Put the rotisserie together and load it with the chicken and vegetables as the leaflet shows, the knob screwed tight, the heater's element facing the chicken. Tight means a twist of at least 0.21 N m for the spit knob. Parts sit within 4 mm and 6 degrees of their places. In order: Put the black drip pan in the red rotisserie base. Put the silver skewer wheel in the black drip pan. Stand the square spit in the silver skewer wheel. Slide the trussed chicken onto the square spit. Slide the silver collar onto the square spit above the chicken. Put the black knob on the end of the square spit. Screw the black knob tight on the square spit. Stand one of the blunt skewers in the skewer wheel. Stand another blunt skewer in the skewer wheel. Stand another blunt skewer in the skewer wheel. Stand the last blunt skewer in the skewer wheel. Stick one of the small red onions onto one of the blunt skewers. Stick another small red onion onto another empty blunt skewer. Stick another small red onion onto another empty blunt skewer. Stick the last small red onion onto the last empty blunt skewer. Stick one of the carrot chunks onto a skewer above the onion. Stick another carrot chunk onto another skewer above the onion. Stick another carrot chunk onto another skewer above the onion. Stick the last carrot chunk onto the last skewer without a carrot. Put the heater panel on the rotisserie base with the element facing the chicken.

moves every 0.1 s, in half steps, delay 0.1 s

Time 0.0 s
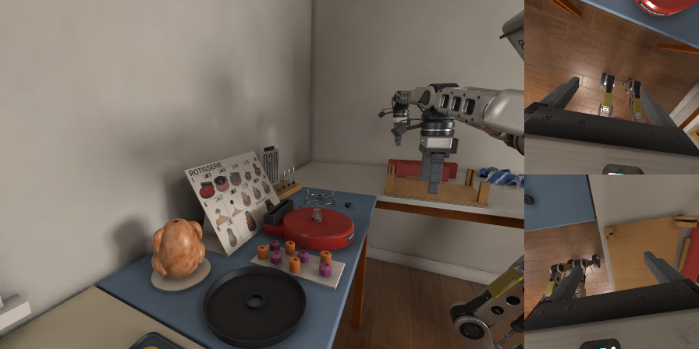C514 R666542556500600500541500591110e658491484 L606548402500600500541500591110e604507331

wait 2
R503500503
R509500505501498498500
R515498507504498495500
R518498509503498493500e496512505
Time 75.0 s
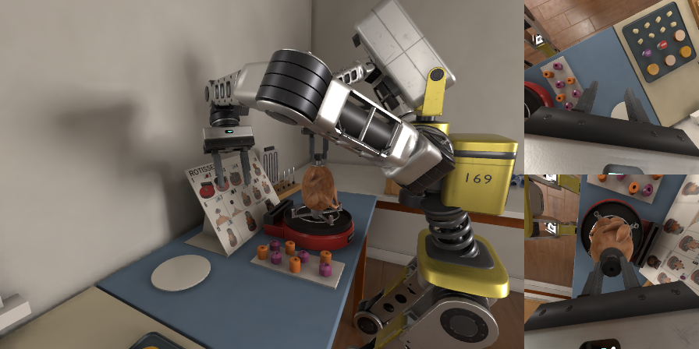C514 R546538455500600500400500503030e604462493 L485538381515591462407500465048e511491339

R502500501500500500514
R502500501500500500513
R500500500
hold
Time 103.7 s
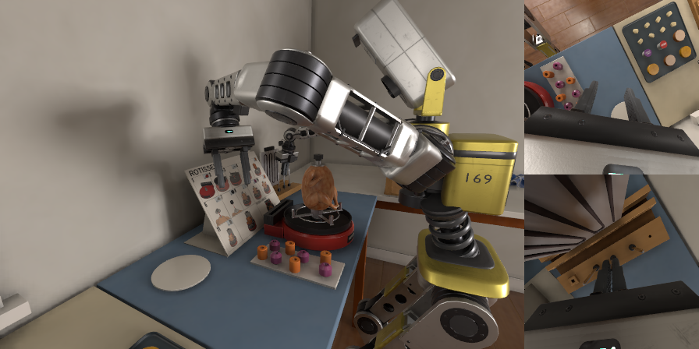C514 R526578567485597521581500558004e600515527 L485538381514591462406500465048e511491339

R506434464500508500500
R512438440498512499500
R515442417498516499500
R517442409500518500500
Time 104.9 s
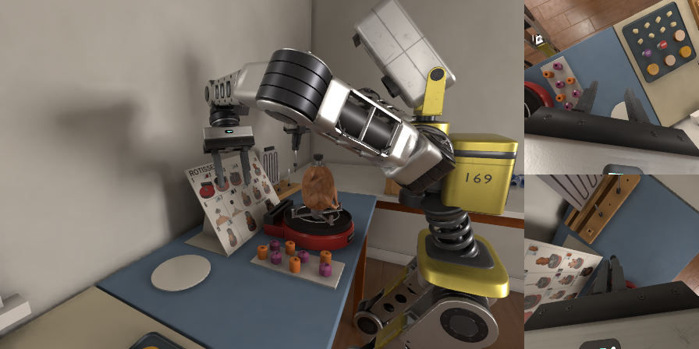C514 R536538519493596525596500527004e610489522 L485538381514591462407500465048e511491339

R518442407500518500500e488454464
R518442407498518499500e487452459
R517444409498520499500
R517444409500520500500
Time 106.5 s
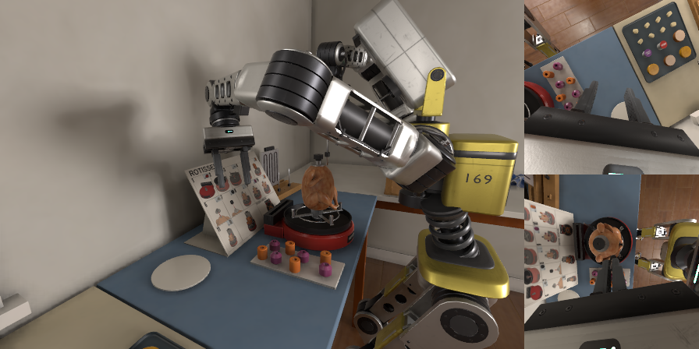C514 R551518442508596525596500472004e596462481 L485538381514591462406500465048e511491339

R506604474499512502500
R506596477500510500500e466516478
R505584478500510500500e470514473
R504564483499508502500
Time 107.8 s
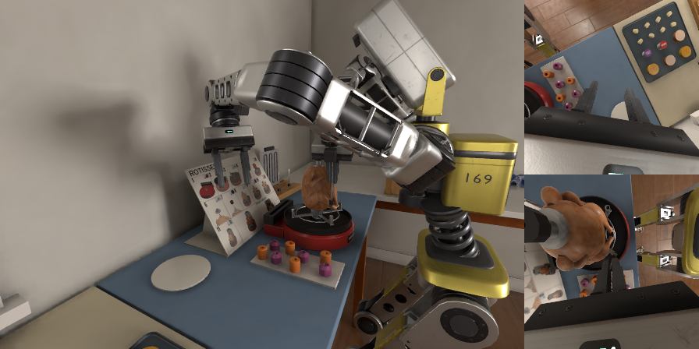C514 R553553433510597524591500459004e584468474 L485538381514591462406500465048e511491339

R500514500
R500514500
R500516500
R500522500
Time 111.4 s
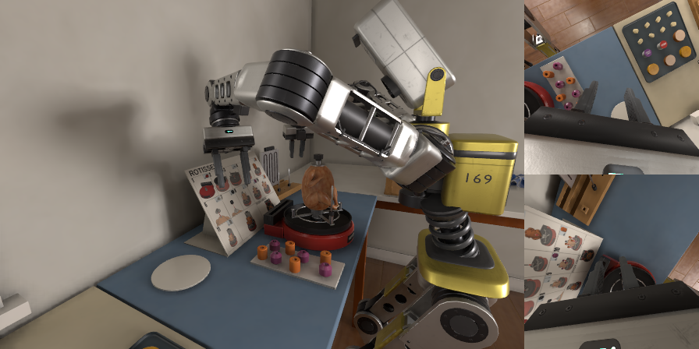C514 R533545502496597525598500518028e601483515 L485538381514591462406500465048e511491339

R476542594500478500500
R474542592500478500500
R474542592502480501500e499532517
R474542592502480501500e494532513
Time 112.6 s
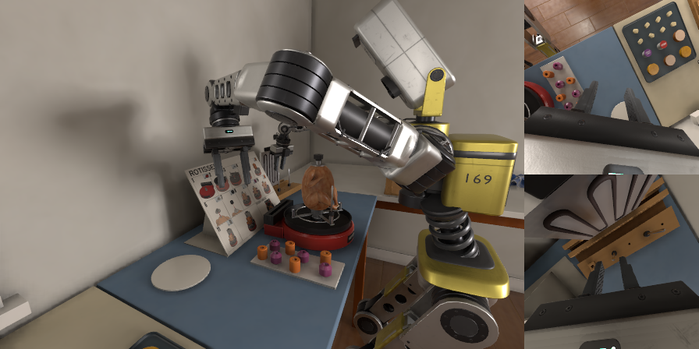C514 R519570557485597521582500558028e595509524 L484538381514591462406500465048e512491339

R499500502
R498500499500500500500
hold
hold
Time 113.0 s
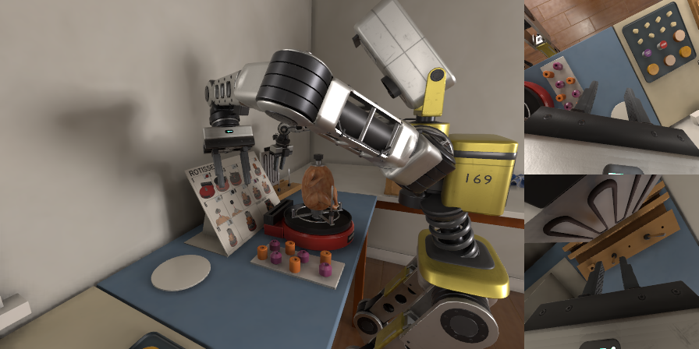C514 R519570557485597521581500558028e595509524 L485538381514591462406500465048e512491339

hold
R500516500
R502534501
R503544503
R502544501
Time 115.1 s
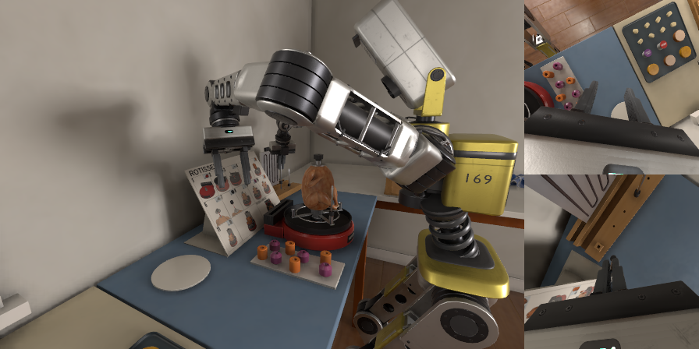C514 R520563532495596526598500520004e594498520 L485538381515591462407500465048e511491339

R506478397500552500500
R506478397497550500500
R506476397499550502500e468470456
R506476397500550500500e468470451
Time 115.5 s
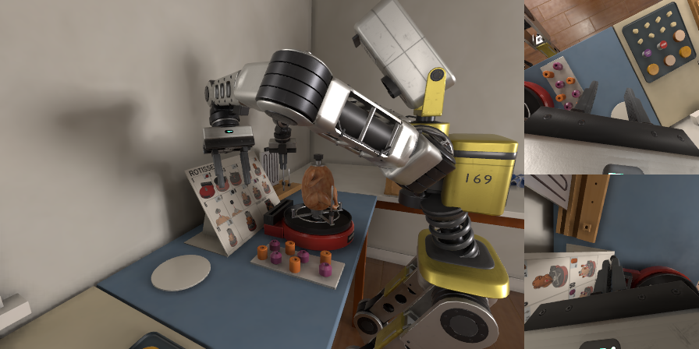C514 R522558509505597525598500481004e588492512 L485538381515591462406500465048e511491339

R506476397500552500500e468476451
R506478397500552500500e468482451
R506478397500550500500e470482448
R506478397498550499500e473482447
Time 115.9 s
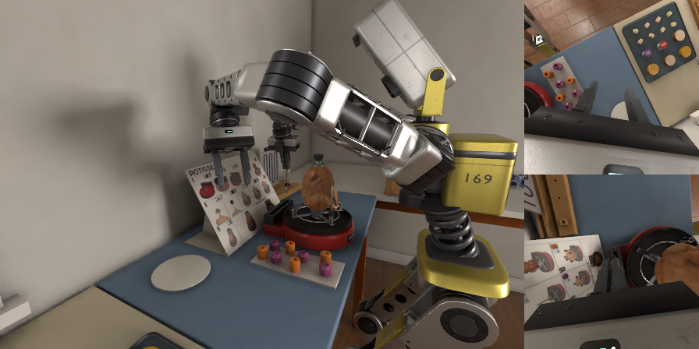C514 R523552486514597522584501446004e581486501 L485538381514591462406500465048e511491339

R504478396500550500500
R504482396500550500500
R505496404499546502500
R504510418499540502500
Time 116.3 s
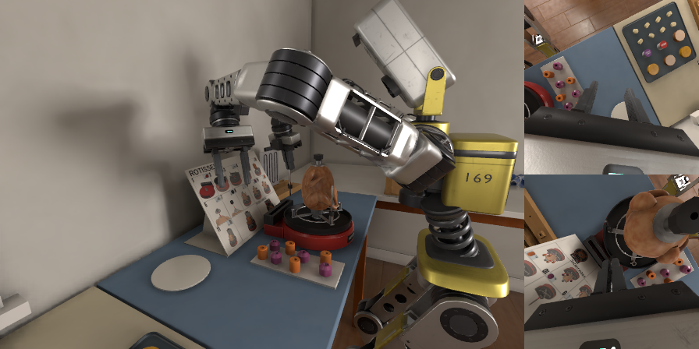C514 R525548463521596515558500418004e575483489 L485538381514591462406500465048e511491339

R502518440500530500500
R501518460500520500500
R501510480499510502500
R499504494499504502500
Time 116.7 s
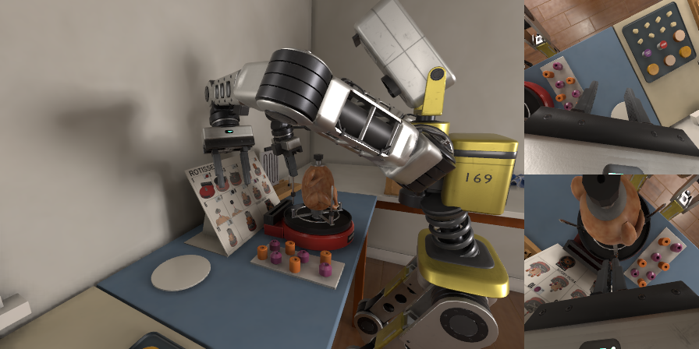C514 R525551449524597510537501407004e572484482 L485538381515591462406500465048e511491339

R500500500
hold
R500500500
R500508500
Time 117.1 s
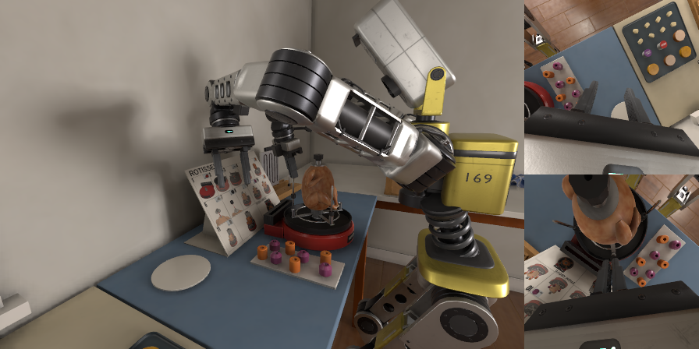C514 R525551448523597509535500406004e572484482 L485538381514591462406500465048e511491339

R499514502501498498500
R499516502
R500514500
R500514500
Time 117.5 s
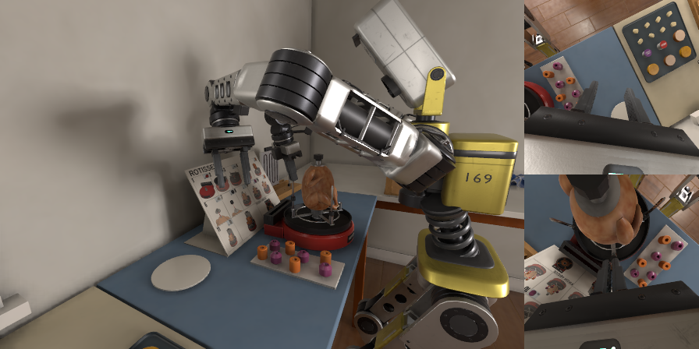C514 R525554449524597510536500407004e571485482 L485538381514591462406500465048e511491339

R500518500
R500522500
R500524500
R500522500
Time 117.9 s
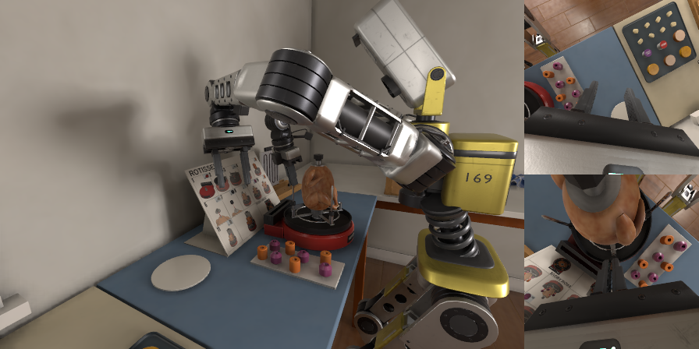C514 R525558449524597510536500407004e570487482 L485538381514591462406500465048e511491339

R500518500
hold
hold
R500500500
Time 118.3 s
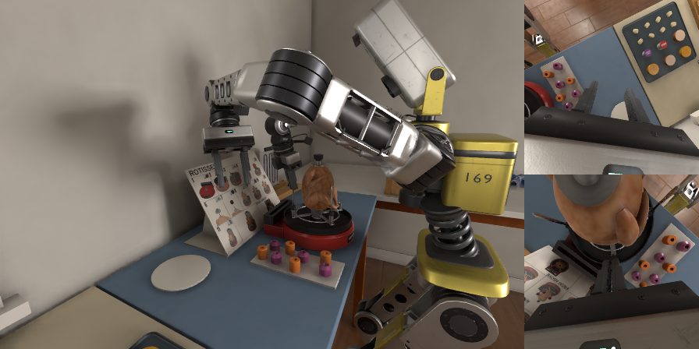C514 R525561449524597510536500407004e569488483 L485538381514591462407500465048e511491339

hold
hold
R500500500500500500515
hold
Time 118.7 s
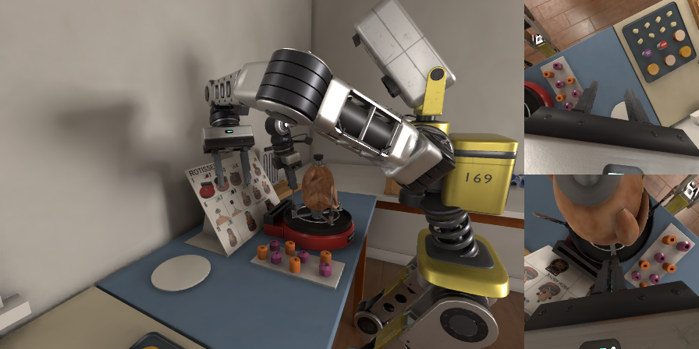C514 R525561449524597510536500407005e569488483 L485538381514591462406500465048e511491339

hold
hold
R500496500e502494494 L503502500
R494472498 L520518503
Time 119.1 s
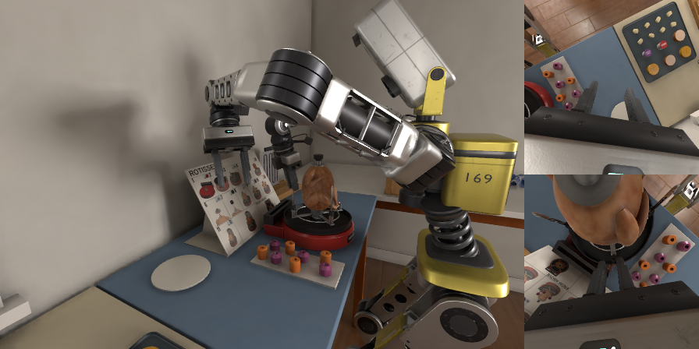C514 R525561449524597510536500407019e569488483 L485538381514591462407500465048e511491339

R487446500 L539538509
R491432527501492498500 L557556512
R501436560501482496500 L568566514
R507460587501474496500 L573570515
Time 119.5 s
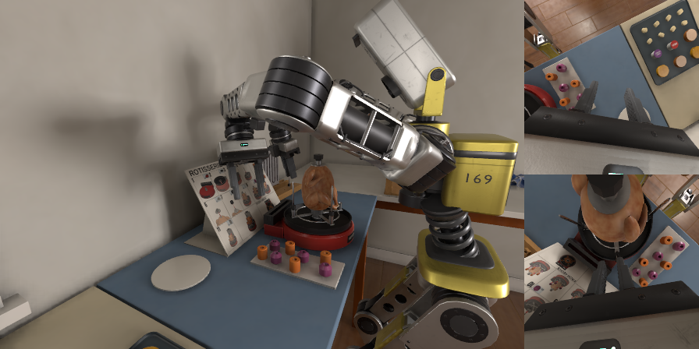C514 R524550452524596511540501408019e571485482 L494547383514591462406500465048e511493337

R511490604504470495509 L574570516e494510501
R512510610507468495500 L574570516
R511518611505468497500e528502548 L574570516
R511522611505470497500 L573570515
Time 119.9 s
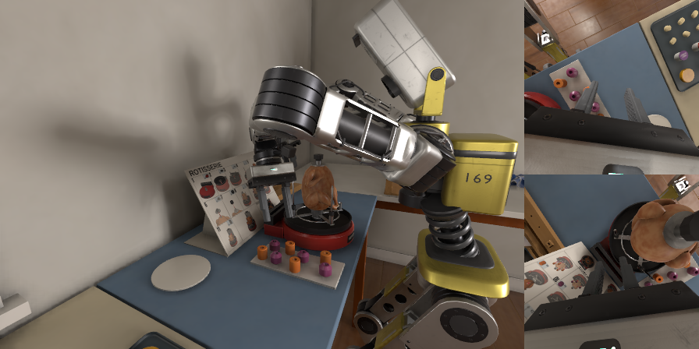C514 R526548475524595520560501420028e577484492 L511563387514591461406499465048e510496337

R512522610507470495500 L573570515
R510524608507468495500 L573570515
R509522607507468498500 L573568515
R510520608507470498500 L566562514e482516555
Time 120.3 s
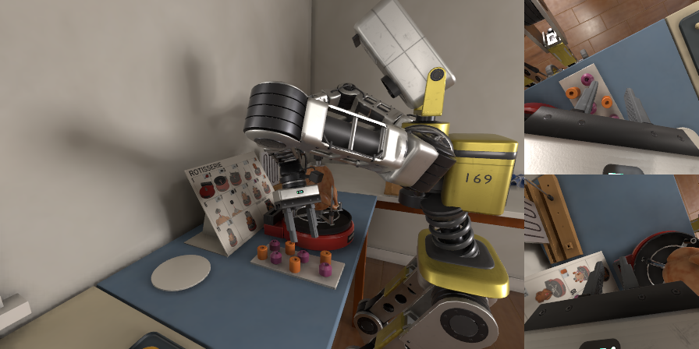C514 R528553499521593529577503436028e583486503 L527579390514591461406500465048e506500345

R510522608507470498500 L557554512e485516554
R509522610505468497500e535528546 L544542510e489516542
R507522609505468497500e535534546 L531530507
R509522607507468498500e535536543 L515514504
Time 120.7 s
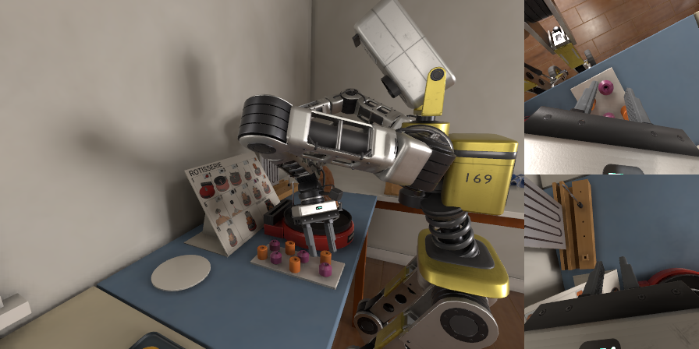C514 R530558524515592537590503456028e590490513 L538590393514591462406500465048e502504357

R509520607507468498500e535534539 L504504501
R509520607507470498500e532532534
R509522607507470498500
R509522607505468497500
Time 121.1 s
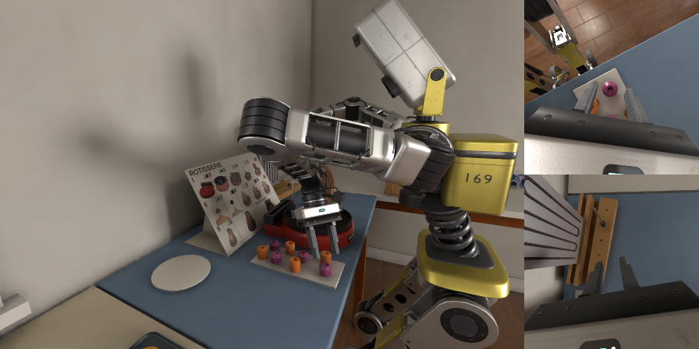C514 R532563548507589544598503479028e598498522 L540591393514591462406500465048e502505359

R509520607505468497500e526542526
R508518599507472498500e519538521
R507518587507476498500
R503512567506480499500
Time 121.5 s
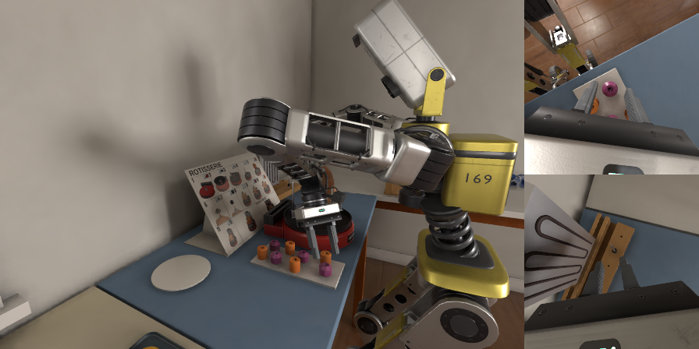C514 R534567570499587549600500501028e603506527 L540591393514591462406500465048e502505359

R502510545503486500500
R501504521
R499500507
hold
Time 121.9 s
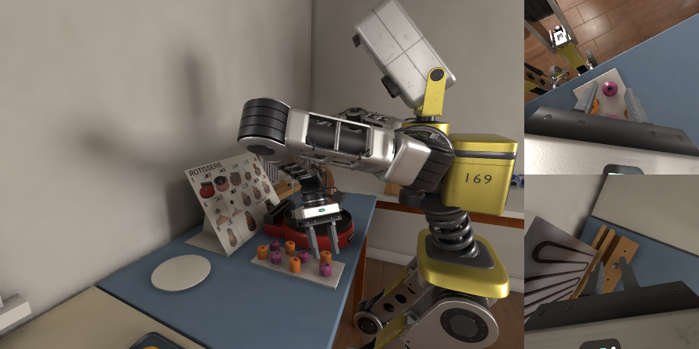C514 R534569579495587550600500510028e604509528 L540591393514591462406500465048e502505359

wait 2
R500500497500498500500
R500510497
R501526498
R502540501
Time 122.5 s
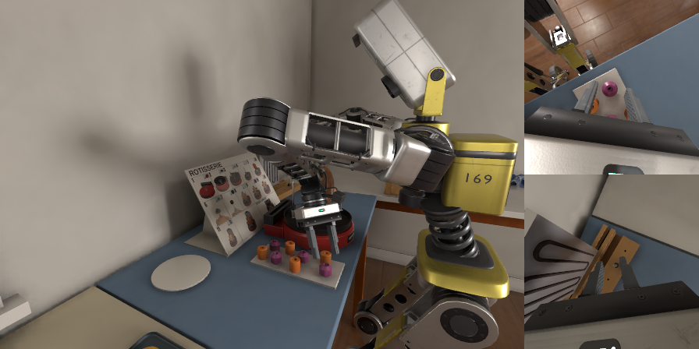C514 R534570578495587550599500510028e604509528 L540591393514591462406500465048e502505359

R502546501
R500538500
R498522499
R498508499500500500472
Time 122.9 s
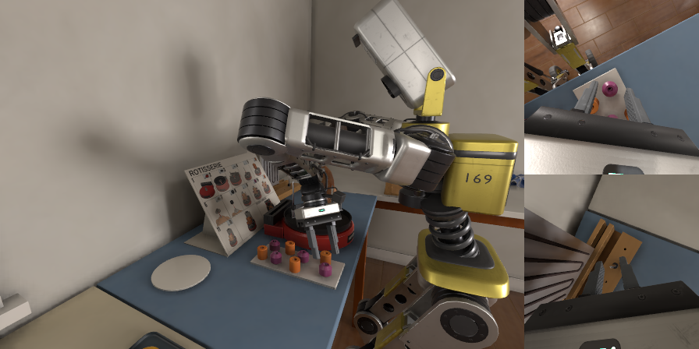C514 R534578579495587550599500510028e603513528 L540591393514591462406500465048e502505359

hold
hold
hold
R500486500
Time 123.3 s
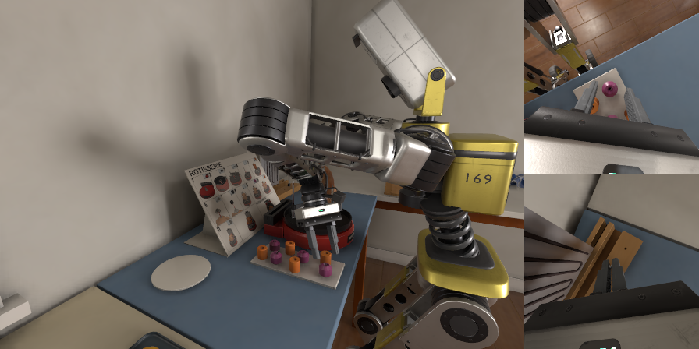C514 R534579578495587550599500510005e603513528 L540591393514591462406500465048e502505359

R500460500
R503444493500506500500
R509446479500518500500
R517460463500534500500
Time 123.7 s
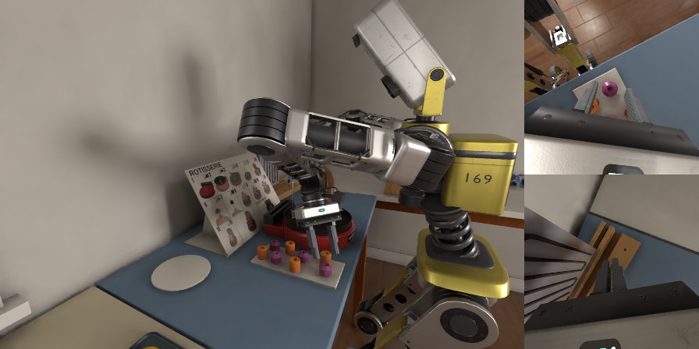C514 R535572578496587550600500509005e604510528 L540591393514591462406500465048e502505359

R524476445500550500500
R528486433500558500500
R529488429500562500500e478480485
R529488429500562500500
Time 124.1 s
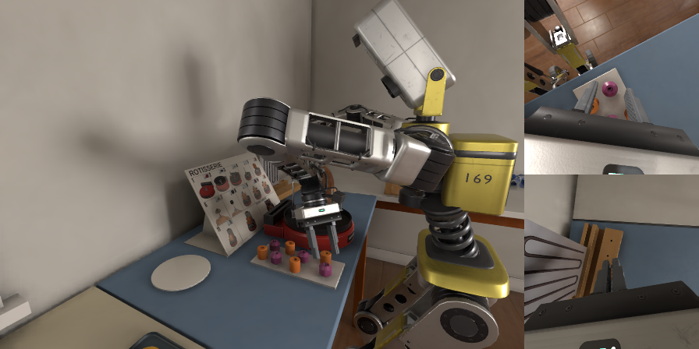C514 R539566567512587548597501475005e602505526 L540591393514591462406500465048e502505359

R528488427501562498500
R527490424498562499500
R527490424498562499500
R527490424500560500500
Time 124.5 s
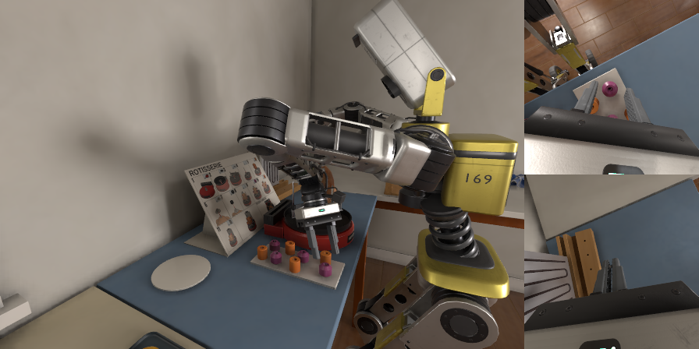C514 R546563551533587538575501434005e598502524 L540591393514591462406500465048e502505359

R526490423500560500500
R525488425498562499500
R523488424498562499500
R521490422500562500500e510490500
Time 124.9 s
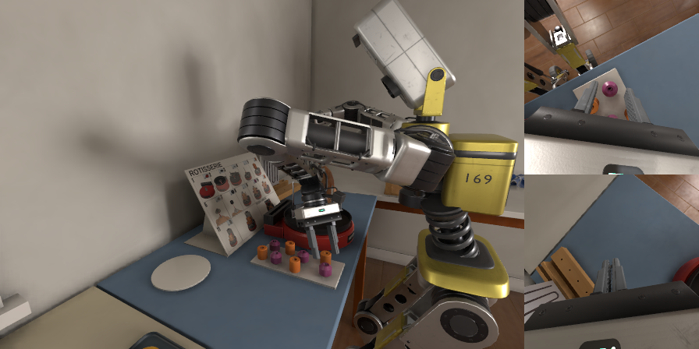C514 R552560532548586516532500405005e597502523 L540591393514591462406500465048e502505359

R523488424499562502500e515488504
R523488424499562502500
R520488424500562500500
R519488423498562499500
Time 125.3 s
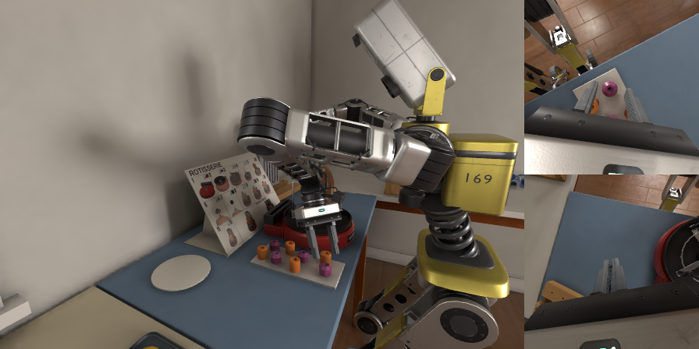C514 R557558517550587497492501400005e601500524 L540591393514591462406500465048e502505359

R517486421497562500500
R517486424499562502500
R516486426499562502500e544486510
R515488424499562502500e546484506
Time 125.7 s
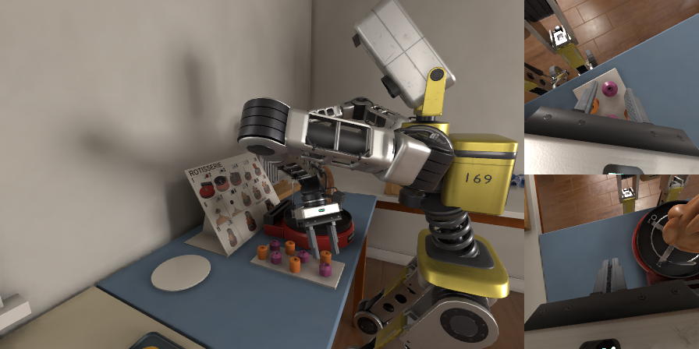C514 R561555500543587475448501414005e608498526 L540591393514591462406500465048e502505359

R515488424499562502500
R515488424499562502500
R513486426499562502500
R512486428497560500500
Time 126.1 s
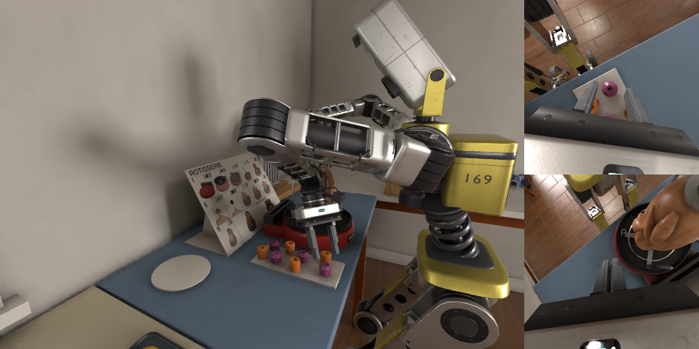C514 R565553484526587458415500447005e618495528 L540591393514591462406500465048e502505358

R512486428497560500500
R511490432500560500500
R510498439500554500500e536480493
R508504452499544502500
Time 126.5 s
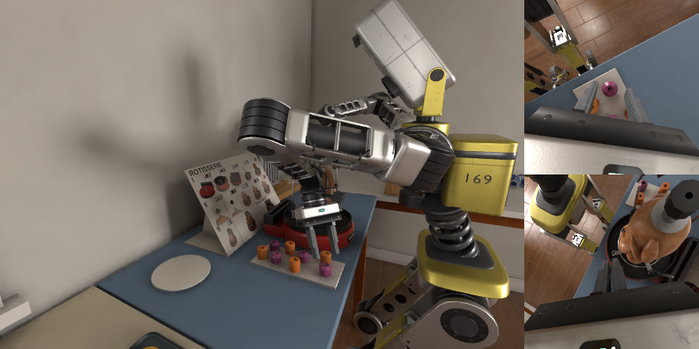C514 R568550468505587451401500490005e628493528 L540591393514591462406500465048e502505358

R505508465499532502500
R505508478499520502500 L500500500
R502504491
hold
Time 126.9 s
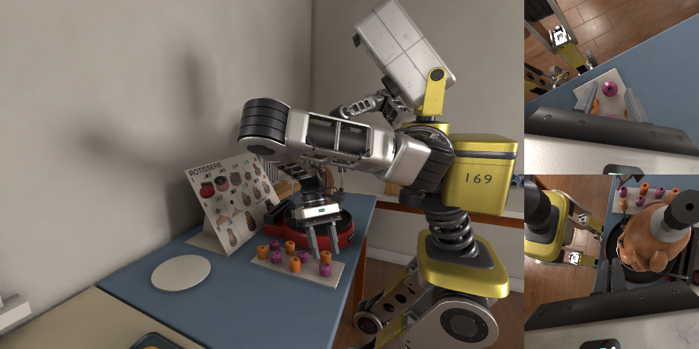C514 R569551460492587451401500515005e633490526 L540591393514591462406500465048e502505359

hold
hold
R494504501501502498500
R492510501
R494510501
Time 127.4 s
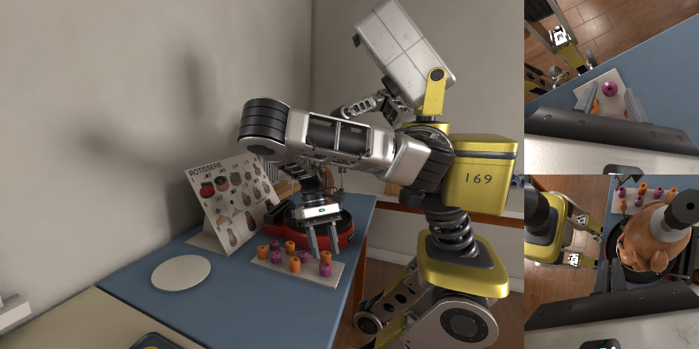C514 R569552460492587451401500516005e632490526 L540591393514591462406500465048e502505359

R497506500
R500506500502500501500
R500508500
R500512500
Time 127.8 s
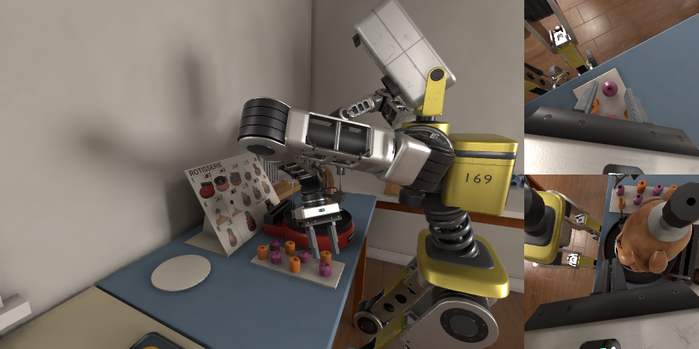C514 R568554460492587452401500517005e631490526 L540591393514591462406500465048e502505359

R500516500
R502522501
R499526502
R499522502e492522509
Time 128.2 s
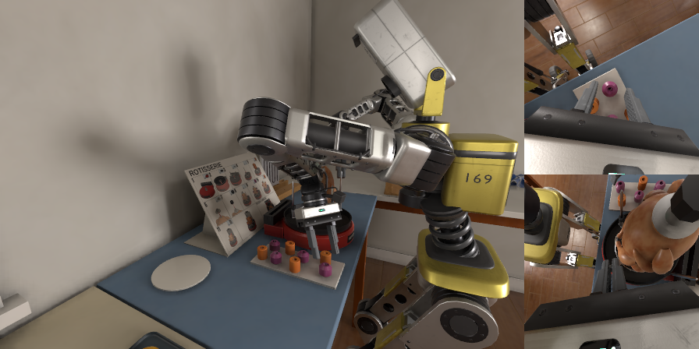C514 R568557460492587452401500517005e630491527 L540591393514591462406500465048e502505359

R500516500
R500508500
hold
hold
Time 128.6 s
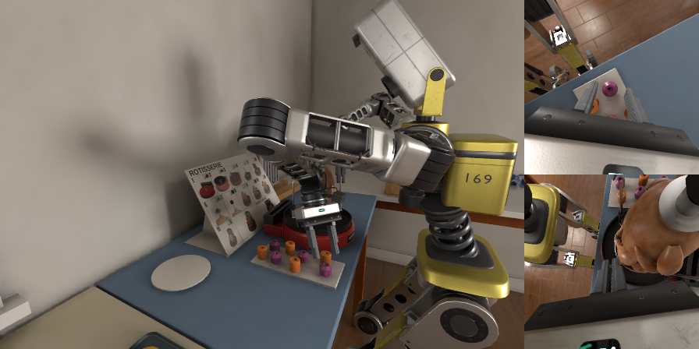C514 R568561460492587452401500517005e629494528 L540591393514591462406500465048e502505359

L500518500
L500538500e491536505
L500552500e487550503
L498554499e492546509
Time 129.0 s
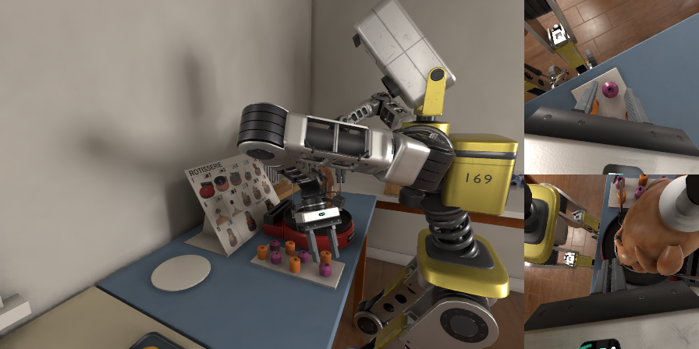C514 R568561460492587452401500517005e629494528 L540595393514591462406500465048e501509359

L500536500e495526506
R500500500499500502515 L500514500502500501460
L500504500502500501460
R500502500500500500500 L500502500500500500460
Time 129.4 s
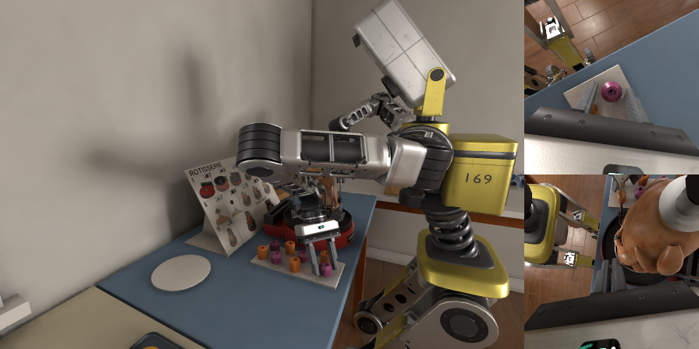C514 R568561460491587452401500517010e629494528 L539603393514591462406500465046e500515361

L500500500500500500490
R499496502 L499496502500500500490
R501478511 L499474504500496500490
R504458527 L498446512500492500500
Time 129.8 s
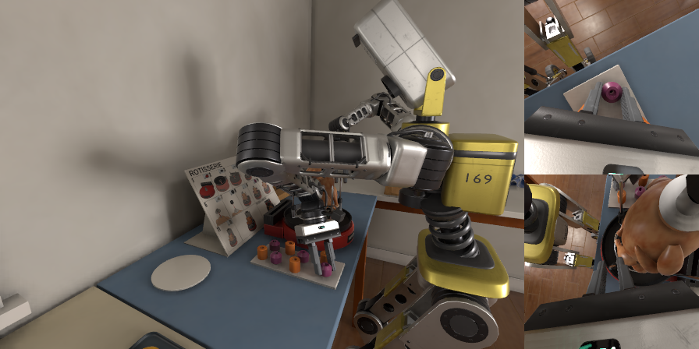C514 R568561460492587452401500517020e629494528 L539602393514591462406500465032e500515361

R505454551 L494422526500482500500
R504460572 L490410544498472499500
R503468585 L488412557498468499500
R503474592 L484416564500464500500e512456514
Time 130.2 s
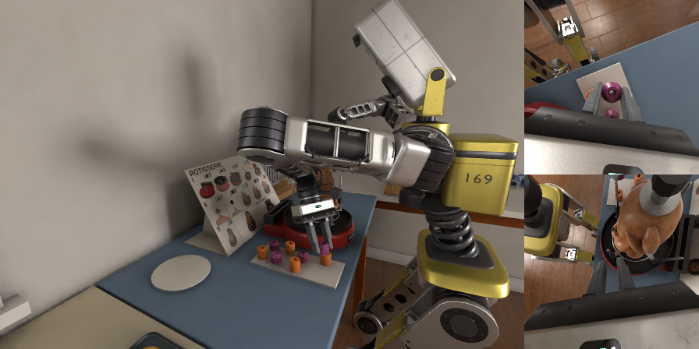C514 R569552471491587452401499517020e638497529 L538587398519592465412500452032e501507358

R502476597 L483418569500462500500
R502476597e519526505 L483418569498464499500
R502478597 L483418569498464499500
R503480598 L483418569500462500500
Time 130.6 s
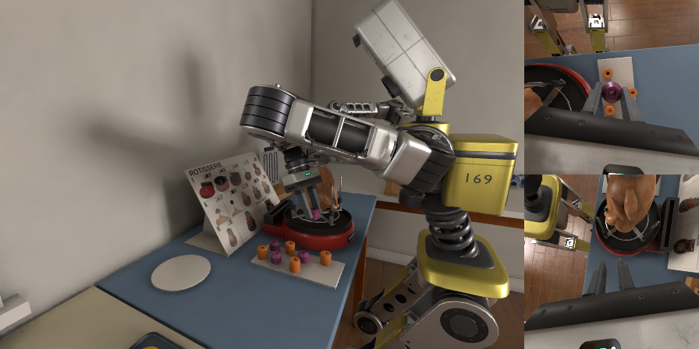C514 R569546492491587451401499517020e645503530 L535568413528591471428500430032e503498361

R502478597 L483420569500462500500
R500478595 L483420569500464500500
R499480587 L481424572500462500500
R502482574501500498500 L480436576500460500500
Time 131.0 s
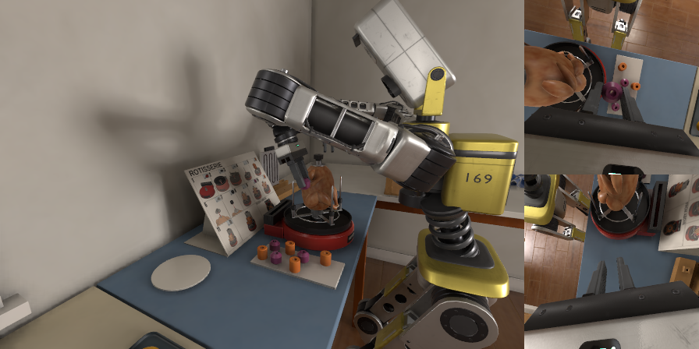C514 R570541513491587451401499517020e645505531 L531550428535591480451500413032e506492368

R500486557 L479478573502464501500
R500492538 L483522566503468500500
R499496520 L487538548503476500500
L491534531502484501500
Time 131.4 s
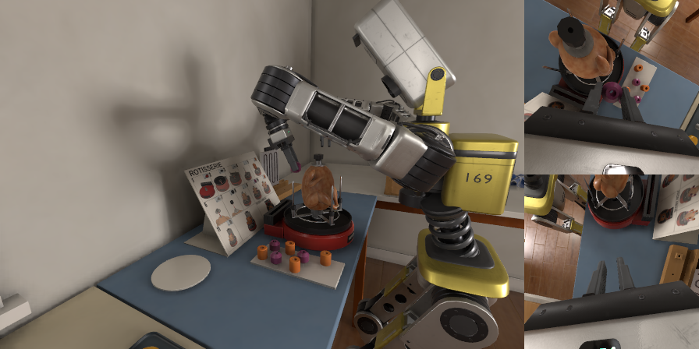C514 R570537526492587451401500517020e642504531 L526544444540591491477500403032e508490377

R500500500 L494520513
hold
hold
hold
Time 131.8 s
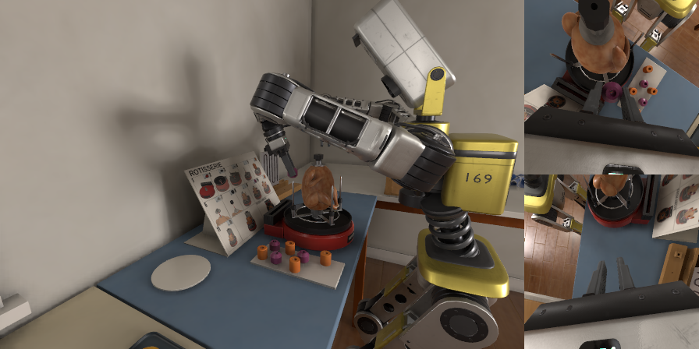C514 R570537526492587452401500517020e642504531 L525549448540592494484501401032e508492380

L501506498500500497500
L501514498
L500516497500500497500
L498514499e500500503
